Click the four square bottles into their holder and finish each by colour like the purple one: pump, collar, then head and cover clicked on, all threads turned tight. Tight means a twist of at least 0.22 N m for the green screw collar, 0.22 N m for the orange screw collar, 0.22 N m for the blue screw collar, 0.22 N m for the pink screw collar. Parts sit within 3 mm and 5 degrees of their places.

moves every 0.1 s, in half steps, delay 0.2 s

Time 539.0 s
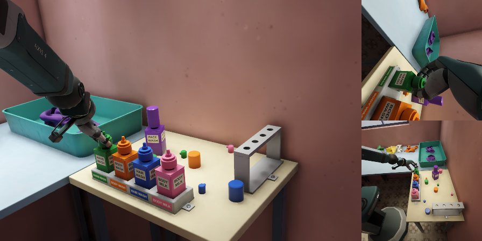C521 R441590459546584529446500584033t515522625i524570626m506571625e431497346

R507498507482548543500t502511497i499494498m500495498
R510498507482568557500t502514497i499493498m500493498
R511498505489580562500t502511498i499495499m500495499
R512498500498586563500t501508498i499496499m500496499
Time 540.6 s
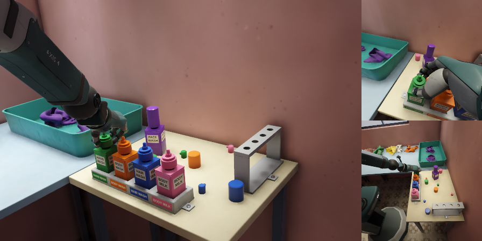C521 R442590459461584539571500571030t516524624i524569626m506570625e433497344

R492496509465432444500t499497500i500503500m500503500
R489496510469416434500
R488496507479410434500i500503500m499500500
R487496501491408432500i500502500
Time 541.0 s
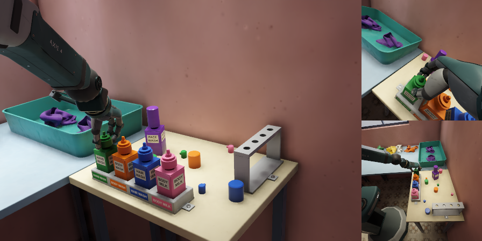C521 R442590459480598510540499592036t516521624i524572626m507573625e433498348

R486500496503410433500m500500501
R488504492517414430500
R488504492526422431500
R493502493518454457500m500501500
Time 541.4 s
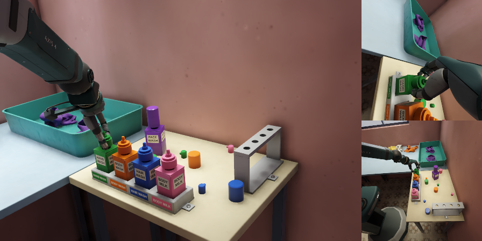C521 R441590459527596509472499596038t515520625i524574626m506573625e432499350

R497500498507484485500
hold
R500502500500500500500
hold
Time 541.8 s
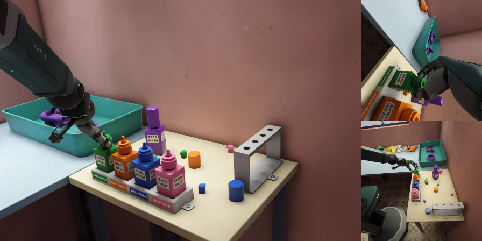C521 R441590459546584530446500584039t515520625i524574626m507574626e431497346

Rt500505500i500493500m500494500
R500498500499502502500
R500498500497504505500t500505500i500493500m500494500
R502498501491514513500t500502499i500497499m500499499
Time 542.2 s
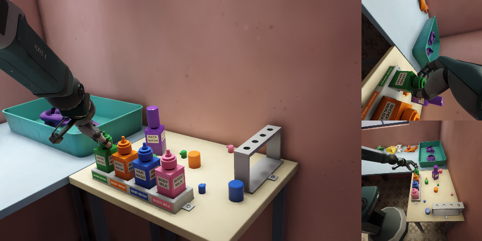C521 R440590459546584530446500584037t516521625i524573626m506573626e431497346

R505498503486526525500t500508498i499495498m500497498
R507496507485548542500t501513497i499493498m500495498
R510496507484570558500t502514497i499492498m500494498
R511496505488582563500
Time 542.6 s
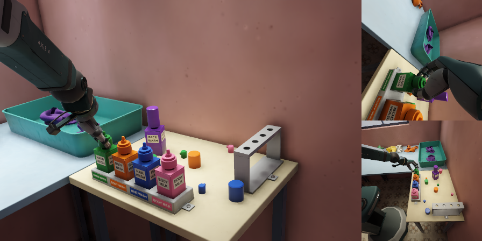C521 R441590459537592517459500591031t514523624i524569626m507570625e431498347

R511498502498584563500t503513497
R511500498510586561500
R510502492519584562500
R508504491531580563500
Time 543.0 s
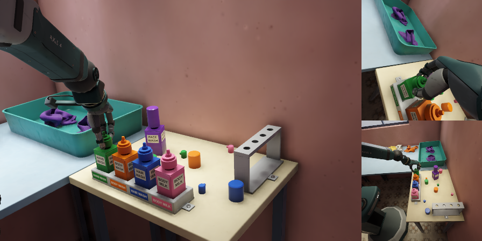C521 R441590459500600501512499599030t514524624i524568625m507569624e433499351

R508506488539570558500
R504504491527542536500
R500502496510514514500
hold
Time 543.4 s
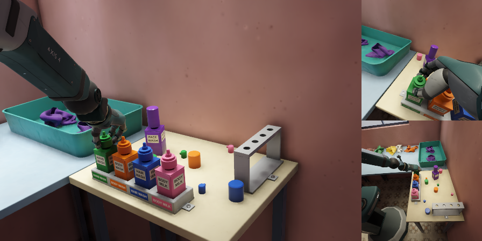C521 R442590459462585536569500573030t514524624i525569626m507570624e433497345

Rt504513497i498492498m499494499
Rt503510498i499494498m499496499
R500498500497498498500t501503500i500498500m500498500
R499498502492490490500t499499500i500501500m501501500
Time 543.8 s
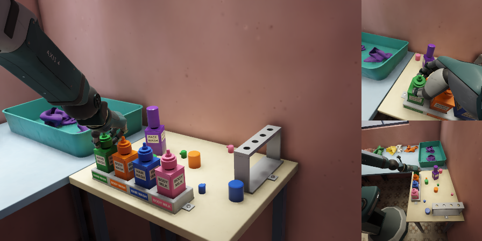C521 R442590459461584538570500571030t515524624i524569626m506569624e433497345

R494496506477462466500t499497500i500503500m501503500
R491496511464432446500i500503500m500504500
R489496510467416436500
R488496504480410435500i500502500m500501500
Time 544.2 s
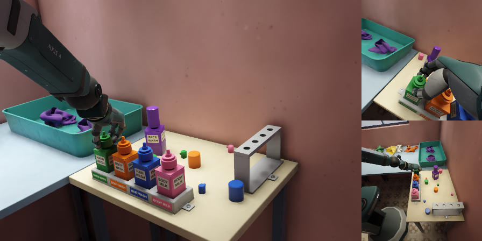C521 R442590459471594520554499584035t515522624i525572626m507572624e433498346

R488498500493408434500t500499500
R487502499504408431500i499501500m500500501
R487504494517412430500t501499500
R489504491525424433500
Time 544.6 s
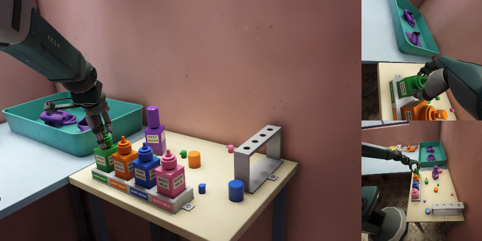C521 R441590459516599503489499599038t514520624i525574626m507573624e432499350

R494502491518454457500
R497500498508484484500
hold
R500500500
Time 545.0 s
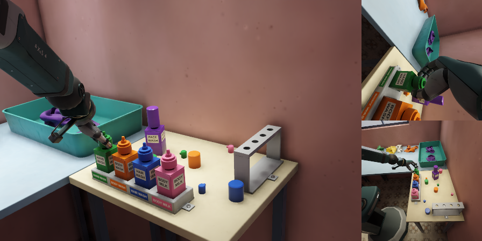C521 R441590459545584529447500585039t515520624i524574626m507574625e431498346

Rt500505500i500494500m500495500
R500500500497502501500
R500500500497504505500i500493500m500495500
R502498501491514513500t500501499i500498499m500499499
R505498503486526525500t501507499i499496499m499497499
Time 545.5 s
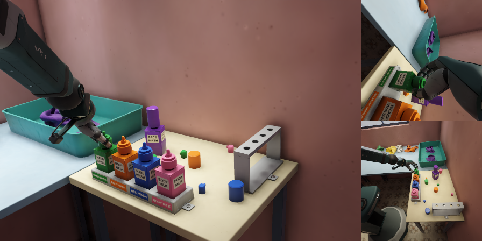C521 R440590459546584530446500584034t515522624i524571626m507571626e431498346

R507498507483548544500t501511498i499494498m499494498
R510496507482570557500t501513497i499493498m499493498
R511498505488580563500t502513497i499492498m500493498
R512498500498586563500
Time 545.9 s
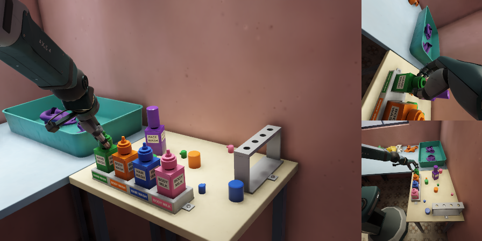C521 R441590459532594513465499594031t515524624i524569626m506570625e431498349

R511500498510586561500
R512502493520584561500
R509504489531580563500
R508506488537572560500
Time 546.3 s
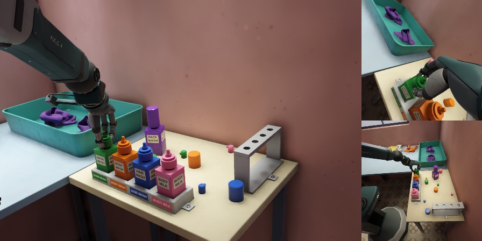C521 R441590459494600502520500598029t514524624i524568625m506569625e433499350

R504504491527542536500
R500502496510514514500
hold
hold
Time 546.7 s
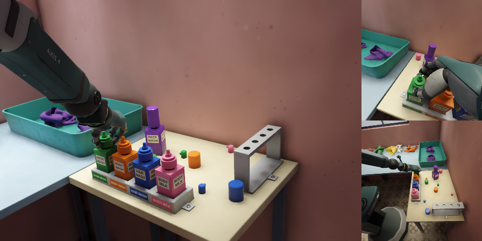C521 R442590459462585537570500572029t515524624i524569626m506569624e433497345

R498500499498496496500t502509498i499494498m500496499
R497500501490488489500t500503500i500498500m500498500
R494498506477462466500t500499500i500501500m500501500
R492496509465432444500t499497500i500503500m500503500
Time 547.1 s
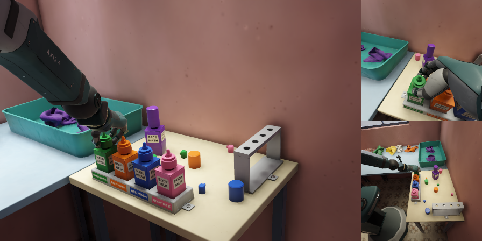C521 R442590459461584538571501571029t515524624i524569626m506569624e433497345

R487496509469416434500t499497500i500503500m500504500
R486496507479410434500
R487498501493408434500i500503500m500501501
R485502497503408433500i499502500
